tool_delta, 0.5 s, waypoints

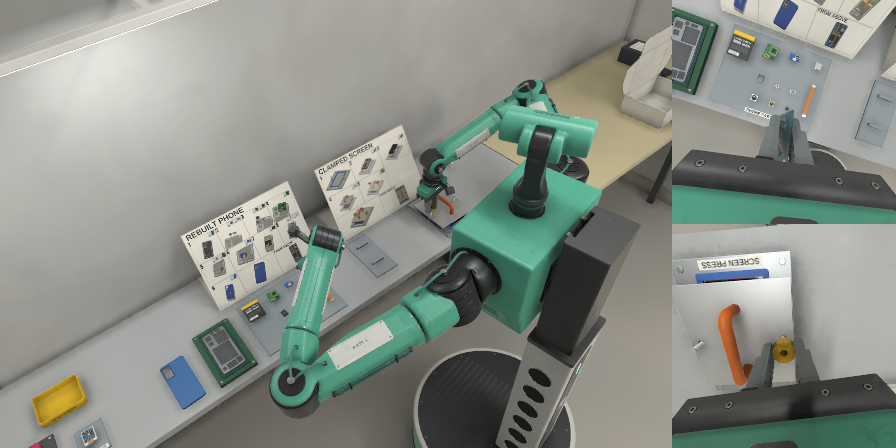R 222 1291 1330, 1 100 0, -74 0 -67, 25. L -175 1121 924, -29 91 29, 71 0 71, 11. Base. Camera 1357, -7 71 70, 100 9 0

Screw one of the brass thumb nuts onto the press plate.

R501500508500500500475 L500500500500500500498 B500500500
